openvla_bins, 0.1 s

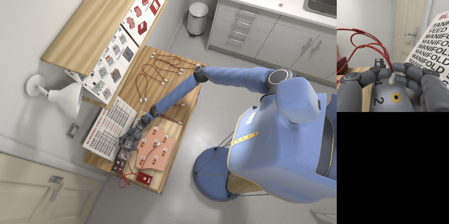R -321 264 1547, -59 78 -20, -81 -54 23, 1, tips 0 -14 157, 15 6 160, -15 13 160. Base. Camera 2438, 0 -38 -93

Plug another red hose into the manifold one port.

128 129 128 128 128 128 0 128 122 130 128 135 130 128 134 130 128 128 128
